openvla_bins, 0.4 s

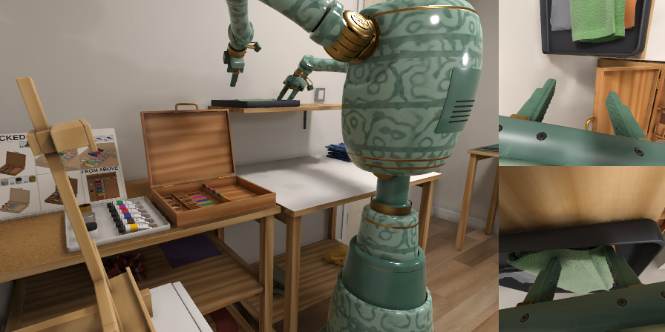R 168 -322 1480, -56 83 -1, 53 35 -77, 60. L -73 -364 1238, -21 49 84, 19 87 -46, 70. Base. Camera 397, 0 -97 -23

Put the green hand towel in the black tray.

129 129 127 128 128 129 140 128 128 128 128 128 128 163 128 128 128
